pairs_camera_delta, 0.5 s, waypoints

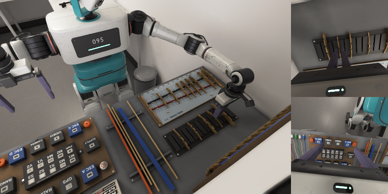R -428 18 608, -1 64 77, 88 -36 30, 128. L 364 89 813, -2 64 77, -86 38 -34, 13. Base. Camera 1535, 1 -64 -77

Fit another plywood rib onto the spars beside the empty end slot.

R: position x=+0 y=+0 z=+0 rotation rx=+0.1 ry=+0.0 rz=+0.0 | L: position x=+4 y=+19 z=+18 rotation rx=-0.1 ry=+0.7 rz=-0.5 | base forward=+0 left=+0 turn_left=+0.0
